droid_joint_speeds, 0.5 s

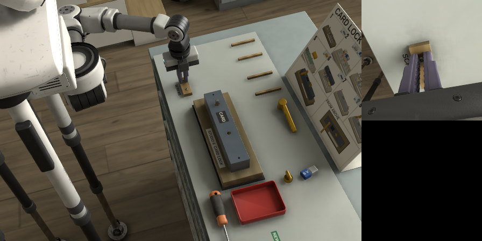R joints -98 84 93 131 96 92 57, 542 196 888, -1 1 -100, 100 0 -1, 8. Torso joints 663. Base. Camera 374 -911 2013, 8 64 -77, 97 -24 -10

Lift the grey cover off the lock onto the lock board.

[0.01, 0.04, -0.07, 0.01, -0.08, 0.03, -0.01, 0.80, 0.000, 0.000, 0.000, 0.000]
